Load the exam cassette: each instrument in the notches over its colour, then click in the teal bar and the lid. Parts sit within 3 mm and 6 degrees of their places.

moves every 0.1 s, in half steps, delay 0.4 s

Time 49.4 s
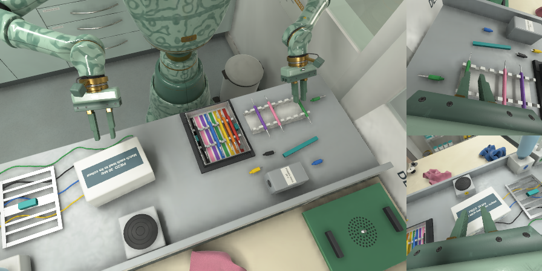C563 R447671331512567427401500484030e374634401 L604705388523574437406500466019e621655488

L500510500
hold
hold
L499498502
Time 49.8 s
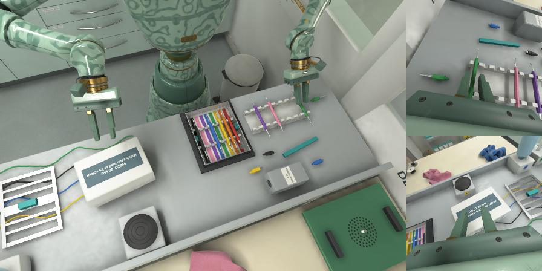C563 R447671331512567427401500484030e374634401 L607711389523574437406500466019e621656490

L499498502500500500481
hold
hold
hold
hold
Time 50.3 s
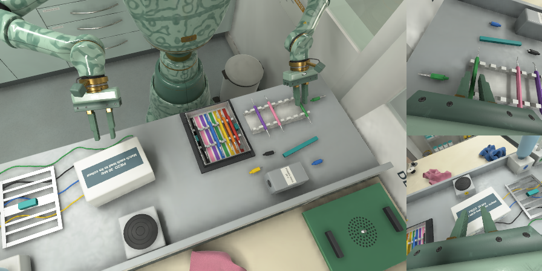C563 R447671331512567427401500484030e375634401 L607712389523574437406500466019e621656490

hold
L500482500
L494464498
L468450489
L437446478e486528462
L412458467e470552443
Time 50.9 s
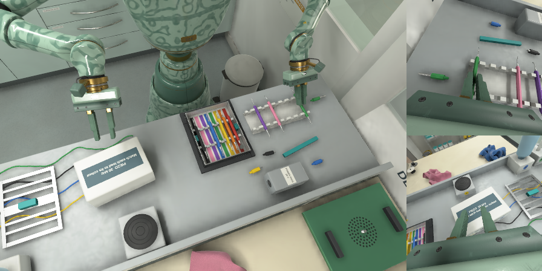C563 R447671331512567427401500484030e375634401 L607712389523574437406500466009e621656490

L401474462
L399486462
L396494463
L397498461
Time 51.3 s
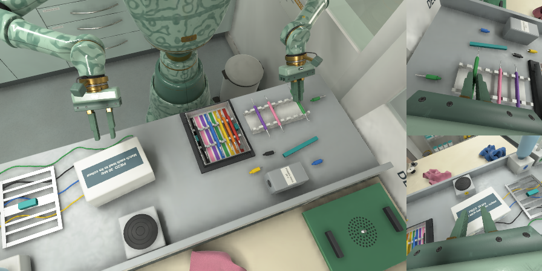C563 R447671331512567427401500484030e375634401 L598701386523574437406500466009e620657486

L397502461
L397508464
L397510464
L397514464
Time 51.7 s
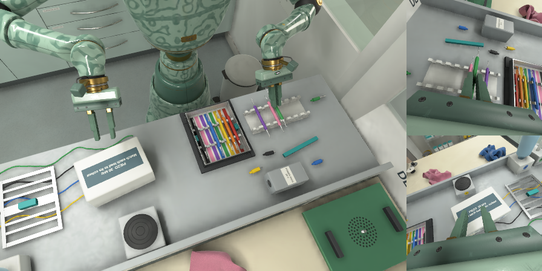C563 R447671331512567427401500484030e375634401 L576699377523574437406500466009e609670469

L399518462
L403522466
L414524471
L438520479
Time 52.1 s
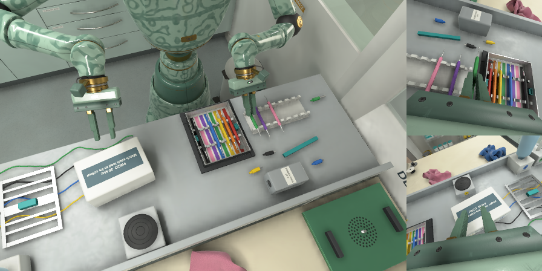C563 R447671331512567427401500484030e375634401 L553701369523574437406500466009e592679454

L462514487
L482508494
hold
hold
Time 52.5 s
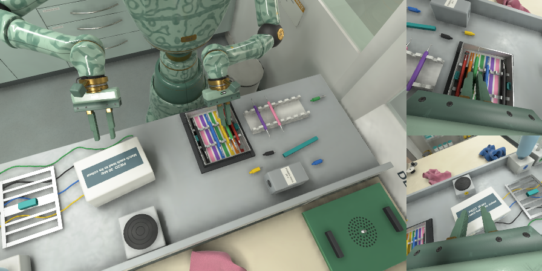C563 R447671331512567427401500484030e375634401 L534706362524574437406501466009e575682443

hold
L502500501
hold
hold
L502512501
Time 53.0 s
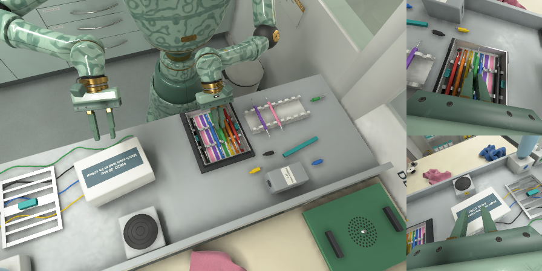C563 R447671331512567427401500484030e375634401 L530708360523574437406500466009e571682441

L502522501
L502524501
L500518500
L499510502
hold
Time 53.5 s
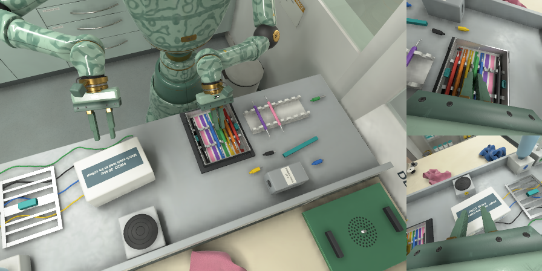C563 R447671331512567427401500484030e375634401 L530710360523574437406500466009e571682441

hold
L500498500500500500510
L500498500500500500504
hold
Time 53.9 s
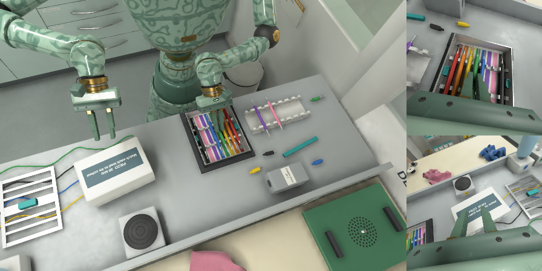C563 R447671331512567427401500484030e375634401 L530713361523574437406500466009e572682442

hold
hold
hold
hold
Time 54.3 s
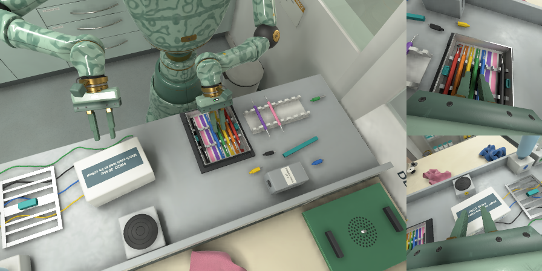C563 R447671331512567427401500484030e375634401 L530713360523574437406500466013e572682442

L500486500
L503470502
L514460505
L530460513498500499507
L558470523
L583482532
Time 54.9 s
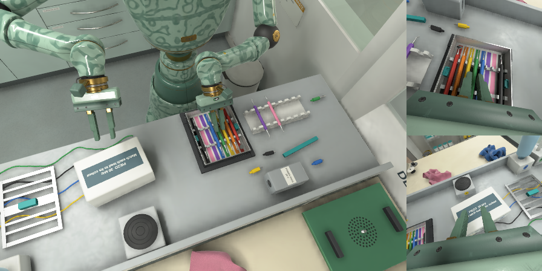C563 R447671331512567427401500484030e375634401 L530712360523574437406500466013e571682442

L593492536
L594500537
L593504536500500500500
L587510534
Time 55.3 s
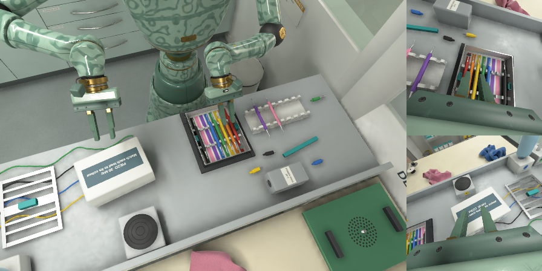C563 R447671331512567427401500484030e375634401 L537704363523574437406500466020e577682444

L567520527
L542526517
L520526507
L506526502
